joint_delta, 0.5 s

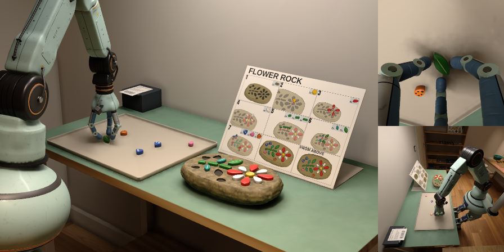R joints -21 31 114 -6 28 -68, 395 165 31, -1 0 -100, -7 100 0, 35, tips 0 -25 147, 22 13 147, -22 13 147. Torso joints 260. Base. Camera -817 -1281 753, 70 62 -35, 66 -75 0

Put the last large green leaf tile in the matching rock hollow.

R501511500497488502499t500503500i498499500m502499500 B500500500
